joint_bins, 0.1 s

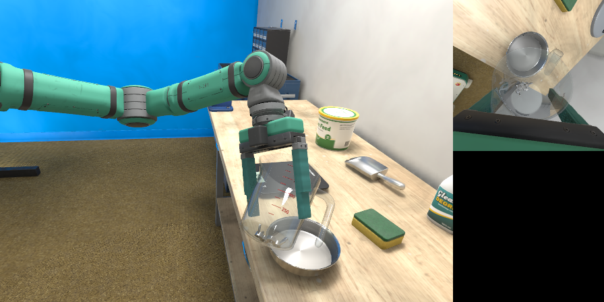R joints -40 69 66 91 -91 -87 100, 696 -138 127, 2 -56 -83, 54 -69 48, 110. Camera 532 -535 454, 14 89 -44, 99 -14 3

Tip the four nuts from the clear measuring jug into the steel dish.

133 123 126 123 121 132 127 198
